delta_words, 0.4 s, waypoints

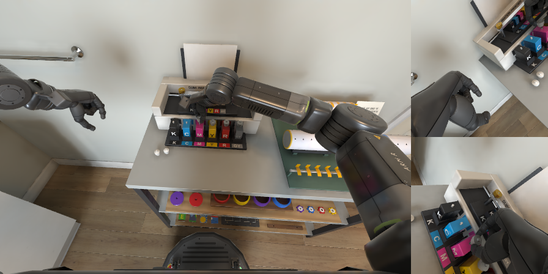R -22 445 451, 0 100 0, -50 0 86, 8, tips 15 31 124, 15 62 125, 7 45 63, -10 42 56, -22 42 51. L -340 374 362, 1 100 0, -27 1 -96, 21, tips 15 -22 124, 15 -72 126, 7 -44 74, -10 -40 66, -21 -39 59. Base. Head 0 50. Camera 565, 0 78 62, 100 0 0

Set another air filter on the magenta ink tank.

R right 1 up 1 near 1 close 8t501514496i502486496m500500500r500500500l500500500 L right 0 close 1t500500500i500500500m500500500r500500500l500500500
